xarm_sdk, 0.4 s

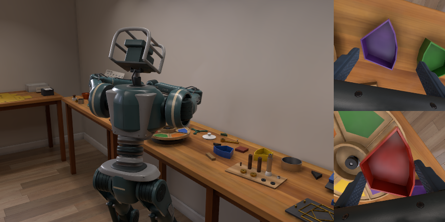R 421 113 1006, 0 -1 -100, -50 87 -1, 85. L 538 282 972, 0 0 -100, 49 87 0, 101. Base. Camera -1247 -729 1530, 88 40 -25, 41 -91 0
right.set_servo_cartesian([421.0, 113.3, 1005.5, -179.3, -0.1, -150.2])
right.set_gripper_position(653)
left.set_servo_cartesian([538.0, 281.5, 972.4, 179.9, -0.2, 150.4])
left.set_gripper_position(778)
base.move(0.0, 0.0, 0.0)

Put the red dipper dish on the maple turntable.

right.set_servo_cartesian([416.0, 109.4, 972.2, -179.8, 0.0, -150.1])
right.set_gripper_position(576)
left.set_servo_cartesian([537.9, 281.5, 972.5, 179.9, -0.2, 150.4])
base.move(-0.1, -0.1, 0.0)
